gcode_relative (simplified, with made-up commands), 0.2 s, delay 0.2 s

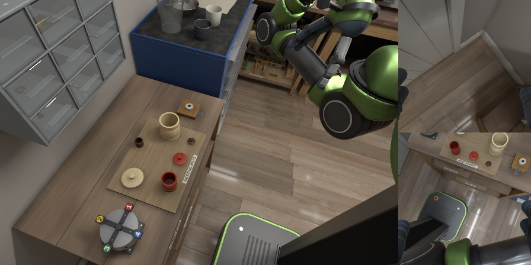R 232 -246 1249, 29 21 -93, 49 -87 -4, 126, tips 0 -75 146, 12 74 147, -12 74 147. L 492 645 791, 28 29 -92, 78 -63 4, 126, tips 0 75 145, 12 -74 147, -12 -74 147. Camera 323 274 1572, 17 -57 -81, -93 -37 6

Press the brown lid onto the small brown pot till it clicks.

T1 G91 G1 X0.1 Y-0.1 Z18.4
T2 G91 G1 X1.0 Y0.3 Z19.0
